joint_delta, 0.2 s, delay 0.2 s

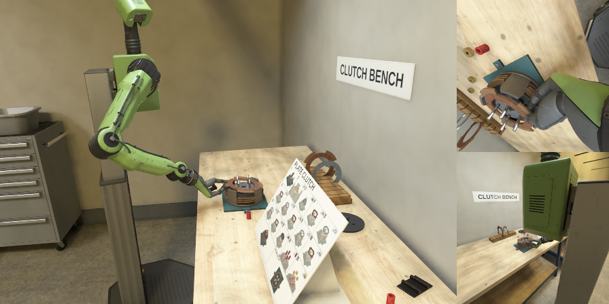R joints -47 41 112 -8 -147, 333 -316 86, 98 21 3, 3 -1 -100, 0, tips 15 39 124, 24 53 125, 6 52 125, -10 43 56. Torso joints 856. Base. Camera -6 -1532 646, 27 91 -32, 95 -30 -5

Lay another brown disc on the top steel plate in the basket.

R510474476526471500t498522490i498491496m500494498r500500500 B500500500
